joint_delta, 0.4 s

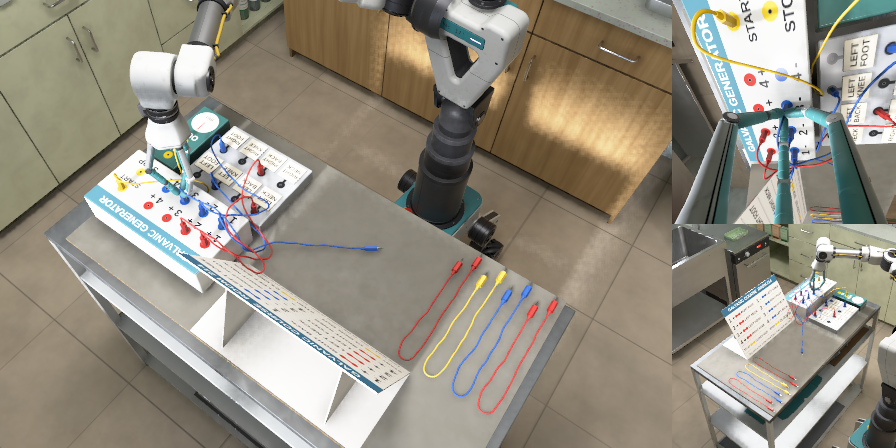R joints 117 36 -106 77 106 -83 -108, 738 -244 140, 13 7 -99, -83 55 -7, 2, tips 0 -7 200, 6 4 199, -7 4 200. Torso joints 274. Base. Camera 1077 501 1157, -41 -36 -84, -67 74 1

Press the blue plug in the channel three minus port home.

R479497492494495519496498t500508498i489494497m511494496 T502 B500500500
